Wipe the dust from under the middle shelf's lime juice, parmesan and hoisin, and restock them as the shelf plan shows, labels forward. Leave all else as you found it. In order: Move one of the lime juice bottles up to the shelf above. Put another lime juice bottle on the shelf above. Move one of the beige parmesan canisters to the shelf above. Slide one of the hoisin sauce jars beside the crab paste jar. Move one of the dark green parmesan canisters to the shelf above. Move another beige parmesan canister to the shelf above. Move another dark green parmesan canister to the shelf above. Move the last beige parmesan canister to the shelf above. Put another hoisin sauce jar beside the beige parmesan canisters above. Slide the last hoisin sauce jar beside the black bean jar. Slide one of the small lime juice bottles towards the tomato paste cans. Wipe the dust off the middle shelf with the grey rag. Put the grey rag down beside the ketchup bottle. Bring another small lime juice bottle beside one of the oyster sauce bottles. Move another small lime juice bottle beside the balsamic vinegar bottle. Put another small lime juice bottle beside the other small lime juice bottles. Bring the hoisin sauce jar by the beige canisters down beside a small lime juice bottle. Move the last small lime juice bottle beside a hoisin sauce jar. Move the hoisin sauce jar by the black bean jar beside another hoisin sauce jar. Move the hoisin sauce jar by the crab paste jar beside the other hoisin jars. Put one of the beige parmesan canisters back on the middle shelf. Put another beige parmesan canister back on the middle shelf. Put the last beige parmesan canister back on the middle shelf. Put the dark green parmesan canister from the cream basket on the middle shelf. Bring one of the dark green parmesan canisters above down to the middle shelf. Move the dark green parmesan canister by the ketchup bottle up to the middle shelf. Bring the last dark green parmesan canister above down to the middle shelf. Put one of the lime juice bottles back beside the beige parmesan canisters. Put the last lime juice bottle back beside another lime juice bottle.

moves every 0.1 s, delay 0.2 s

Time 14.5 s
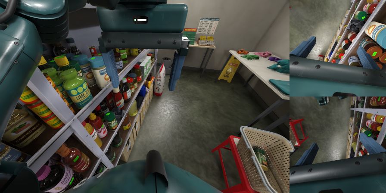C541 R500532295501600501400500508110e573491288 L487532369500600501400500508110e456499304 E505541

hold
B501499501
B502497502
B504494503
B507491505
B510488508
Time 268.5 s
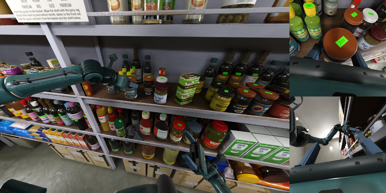C535 R542597305437426522533500594100e587615222 L478563367547558567582500443066e387538295 E510535

L469503504500497500500
L470502504500498500500
L471503504500498500500
L472503504500498500500
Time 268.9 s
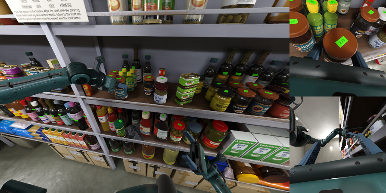C535 R542597305437426522533500594100e587615222 L463565369544557569584500446066e380540286 E510535

L475503504501498500500
L480502503
L489501501500499500500
hold
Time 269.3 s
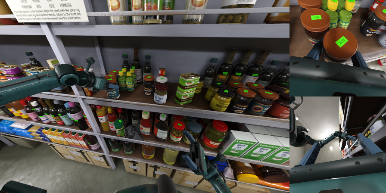C535 R542597305437426522533500594100e587615222 L453567371543557570585500448066e377541280 E510535

hold
hold
L494500501
L487501501500499499500
L484502502
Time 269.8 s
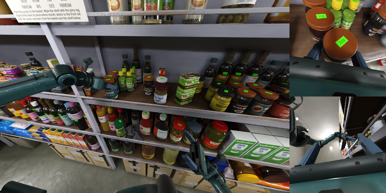C535 R542597305437426522533500594100e587615222 L452567371542557570586500448066e376541279 E510535

L485502502500499500500
L492505501
L497507500
hold
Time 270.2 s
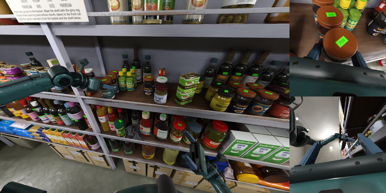C535 R542597305437426522533500594100e587615222 L446568372541557571586500450066e375542276 E510535

L500501500501500500524
hold
hold
hold
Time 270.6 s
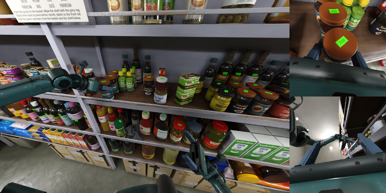C535 R542597305437426522533500594100e587615222 L446570372541557571586500449073e374542276 E510535

hold
hold
hold
hold
L499491498500498499500
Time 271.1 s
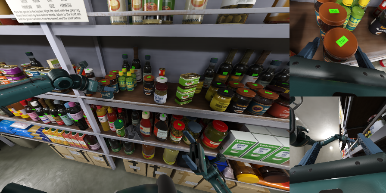C535 R542597305437426522533500594100e587615222 L446570372541557571586500449090e374542276 E510535

L497481495501497499500
L497474493502497499500
L498471492502496499500
L500468490502495499500
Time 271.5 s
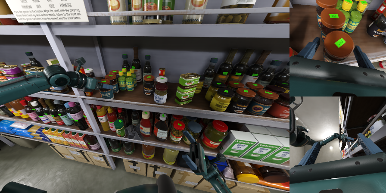C535 R542597305437426522533500594100e587615222 L445562370539555574588500453090e374542274 E510535

L502465488503495499500
L506460485503495499500
L509455482503495499500
L511453481504495499500e505486507
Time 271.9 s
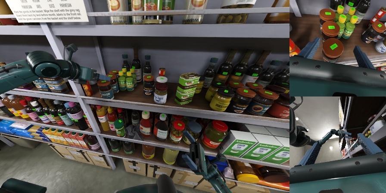C535 R542597305437426522533500594100e587615222 L446547365535551578592500460090e373540273 E510535

L512454481504494498500
L513454481503494498500
L513454482503495499500
L513453483504495499500
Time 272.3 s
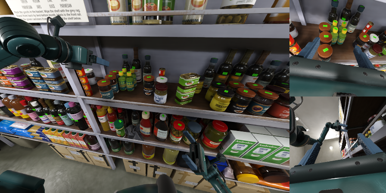C535 R542597305437426522533500594100e587615222 L451526356529546584595500468090e376533278 E510535

L513454483504494499500
L514456485504494499500
L514458488504494499500e520470514
L513464492504494500500
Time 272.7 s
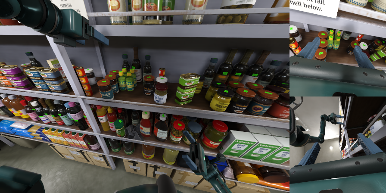C535 R542597305437426522533500594100e587615222 L457506349522540589597500476090e383523286 E510535

L513469495503495500500
L513472499503495499500
L512473503503495499497
L513473507503494500500
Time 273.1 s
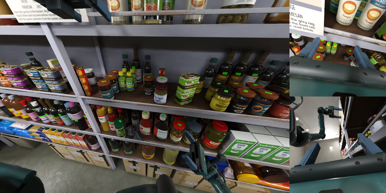C535 R542597305437426522533500594100e587615222 L463491346515536592599500485090e392512291 E510535

L514473511504493500500
L512476517504494500500
L509479521503495500500
L508481526503496500500
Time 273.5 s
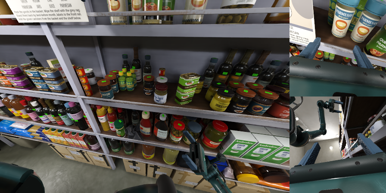C535 R542597305437426522533500594100e587615222 L468479351506531595600500494087e402503295 E510535

L507481529504496500500e518490505
L505481532504498500500
L503482533504500500500
L501487532503501499500
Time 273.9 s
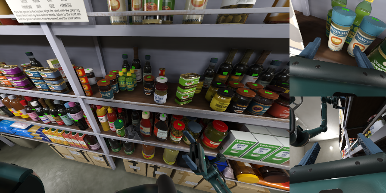C535 R542597305437426522533500594100e587615222 L471471364500527596600500499087e411499298 E510535

L501491527503502499500
L500495515502502500500
L500497503
L500499499
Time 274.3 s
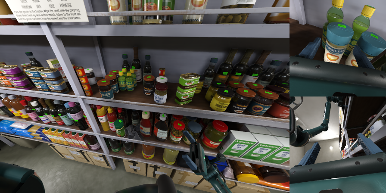C535 R542597305437426522533500594100e587615222 L471467375502524597600500498087e415499300 E510535

hold
L500500502500501500500
L500497509501503500500
L500495516501506499500
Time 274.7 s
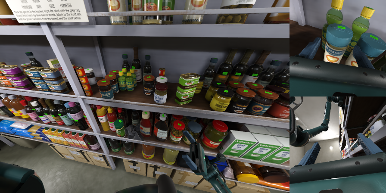C535 R542597305437426522533500594100e587615222 L471466375503523597600500497087e415499300 E510535

L501495519501507499500
L502496519502507500500
L503497516502507500500
L502498512501505500500
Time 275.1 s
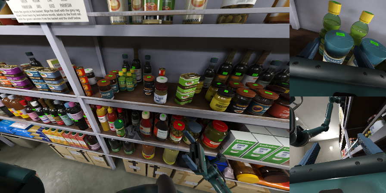C535 R542597305437426522533500594100e587615222 L472464383513522597599500487087e415501302 E510535

L501499507
L500500502500501500500
hold
hold
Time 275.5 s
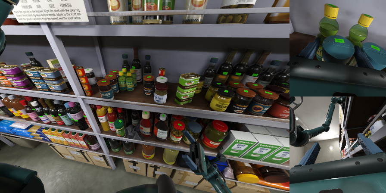C535 R542597305437426522533500594100e587615222 L472464386517521596598500482087e416502303 E510535

L500500500500500500460
L500500500500500500460
L500500500500500500460
L500500500500500500460
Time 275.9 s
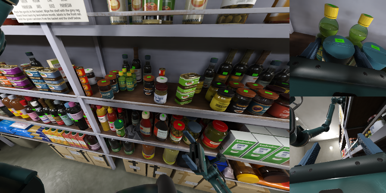C535 R542597305437426522533500594100e587615222 L472464386518521596598500482073e416502303 E510535

L500500500500500500490
L500500500500500500490
L500498500500500500490
L500491500
L500482499
L501477498
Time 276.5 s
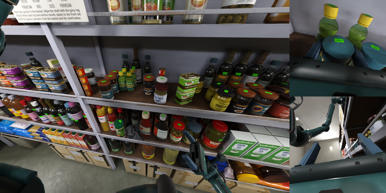C535 R542597305437426522533500594100e587615222 L472463387518521596598500482070e417502303 E510535

L501477498
L500485499
hold
hold
